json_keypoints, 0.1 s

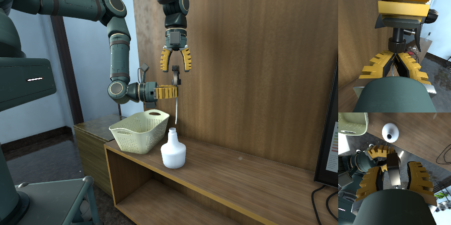R 543 248 381, -5 -9 -99, 98 -20 -3, 51. L 535 245 305, 99 -15 -2, -15 -99 0, 0. Camera 462 -367 411, 8 96 -28, 99 -10 -6
{"right": {"points": [549.6, 258.9, 500.6, 508.5, 255.3, 382.5, 578.4, 241.1, 380.1]}, "left": {"points": [416.4, 263.3, 307.7, 533.5, 235.3, 304.9, 536.5, 255.1, 304.9]}}

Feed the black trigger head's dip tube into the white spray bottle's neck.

{"right": {"points": [549.7, 258.7, 498.7, 528.1, 251.5, 379.9, 559.0, 245.1, 378.8]}, "left": {"points": [416.4, 263.3, 307.7, 533.5, 235.4, 304.9, 536.6, 255.2, 304.9]}}
